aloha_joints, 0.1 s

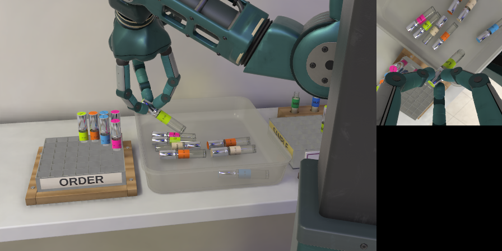R joints -86 10 106 -40 -89 -140, 207 363 139, 18 -8 -98, -83 -55 -11, 14, tips 0 -16 152, 10 6 151, -15 9 152. Torso joints 812. Base. Camera -459 135 427, 88 21 -43, 24 -97 1
[-1.493, 0.169, 1.851, -0.704, -1.559, -2.444, 0.09, 0.000, -0.016, 0.152, 0.010, 0.006, 0.151, -0.015, 0.009, 0.152, 0.812, 0.000, 0.000, 0.000]

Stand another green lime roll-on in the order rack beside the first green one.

[-1.526, 0.148, 1.867, -0.761, -1.505, -2.265, 0.00, 0.000, -0.012, 0.150, 0.010, 0.005, 0.150, -0.010, 0.006, 0.150, 0.812, 0.000, 0.000, 0.000]
